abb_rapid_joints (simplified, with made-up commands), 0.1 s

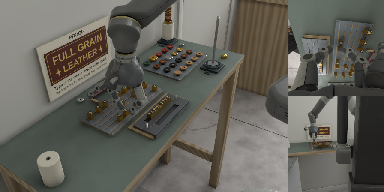R joints -41 36 13 92 -28 58 25, 459 460 69, 6 2 -100, 95 31 7, 20, tips 0 -23 176, 30 124 157, 0 21 177, -30 124 157. Torso joints 803. Base. Camera -170 885 631, 64 -51 -57, -64 -77 -3
MoveAbsJ [-40.8,36.3,12.5,92.1,-27.9,58.1,25.0], v10, fine, tool0;
g_MoveTo 20.3;
Set_thumb [0.0,-23.1,175.6];
Set_index [30.3,123.9,157.2];
Set_middle [0.0,20.6,177.5];
Set_ring [-30.3,124.2,157.3];
Set_torso [803.0];
Set_base [0.0,0.0,0.0];

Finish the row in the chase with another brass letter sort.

MoveAbsJ [-41.1,39.0,12.6,86.9,-28.7,61.5,22.6], v300, fine, tool0;
g_MoveTo 20.8;
Set_thumb [0.0,-22.9,175.5];
Set_index [30.3,123.8,157.4];
Set_middle [0.0,20.7,177.4];
Set_ring [-30.3,124.2,157.5];
